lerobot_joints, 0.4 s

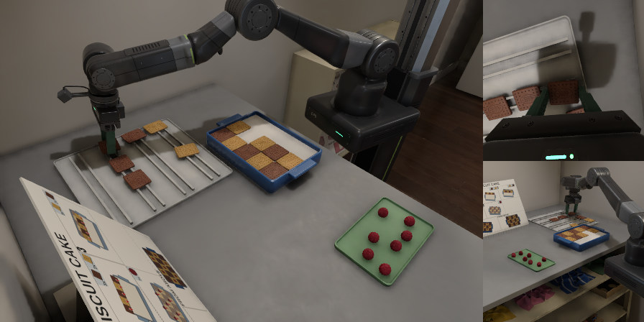R joints 7 77 21 2 74 -8, 840 -153 886, 14 1 -99, 2 -100 -1, 59. Torso joints 487. Base. Camera 885 628 1419, -40 -66 -64, -87 49 4
{"j1.pos": 6.8, "j2.pos": 77.3, "j3.pos": 20.6, "j4.pos": 1.6, "j5.pos": 73.9, "j6.pos": -8.3, "grip.pos": 54, "t1.pos": 487.3, "forward.pos": 0.0, "left.pos": 0.0, "turn_left.pos": 0.0}

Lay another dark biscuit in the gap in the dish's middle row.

{"j1.pos": 4.3, "j2.pos": 60.9, "j3.pos": 49.5, "j4.pos": -0.8, "j5.pos": 61.6, "j6.pos": 14.0, "grip.pos": 51, "t1.pos": 487.3, "forward.pos": 0.1, "left.pos": 0.0, "turn_left.pos": 0.0}
